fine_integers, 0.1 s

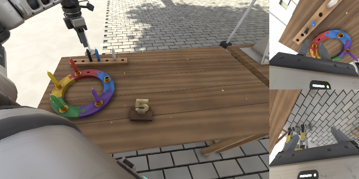R 306 -352 287, 0 0 -100, 0 -100 0, 110. L 441 540 166, -1 -1 -100, -40 -92 1, 37. Base. Head 31 50. Camera 106 40 457, 55 33 -77, 52 -85 0
30637,-35170,28656,31415,-20,10,11000,44107,53975,16554,30686,-6407,-73,3651,0,0,0,5468,8778

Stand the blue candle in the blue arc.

30635,-35134,28665,31417,-19,2,11000,48324,53380,15354,30729,-6410,-19,3651,-14,3,0,5471,8780
